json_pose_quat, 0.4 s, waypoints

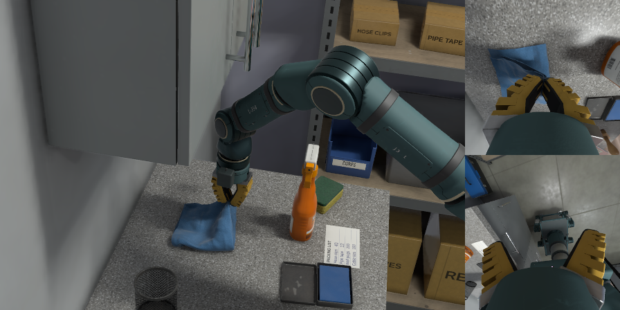R 459 75 248, 0 0 -100, 0 -100 0, 87. L 244 709 79, 0 0 -100, -3 -100 0, 1. Camera -905 384 1058, 78 22 -59, 31 -95 5
{"right": {"position": [0.459, 0.075, 0.248], "rotation": [0.000, 1.000, 0.000, 0.000], "gripper": 0.087}, "left": {"position": [0.244, 0.709, 0.079], "rotation": [0.002, -1.000, 0.016, 0.000], "gripper": 0.001}}

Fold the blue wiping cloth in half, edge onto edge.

{"left": {"position": [0.245, 0.707, 0.082], "gripper": 0.000}}
